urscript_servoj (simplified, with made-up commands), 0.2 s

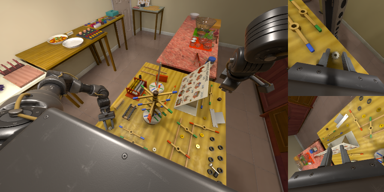R joints 129 16 -124 117 -74 0 117, 547 -223 420, 41 -29 -86, -81 32 -49, 26. L joints 56 54 -109 88 -61 23 154, 240 360 21, -57 -41 -71, -59 81 0, 38. Torso joints 934. Base. Head 22 54. Camera 118 28 760, 55 22 -81, 37 -93 0
right: servoj([2.2463, 0.2765, -2.1612, 2.0421, -1.2938, 0.0060, 2.0334])
right: rq_move(195)
left: servoj([0.9737, 0.9412, -1.9004, 1.5301, -1.0578, 0.4100, 2.6906])
left: rq_move(166)
set_torso([0.934])
set_base([0.000, 0.000, 0.0000])
set_head([0.3840, 0.9419])

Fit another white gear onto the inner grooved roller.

left: servoj([0.9744, 0.9405, -1.8998, 1.5314, -1.0590, 0.4102, 2.6923])
left: rq_move(255)
set_base([0.000, 0.000, 0.0003])
set_head([0.3830, 0.9422])
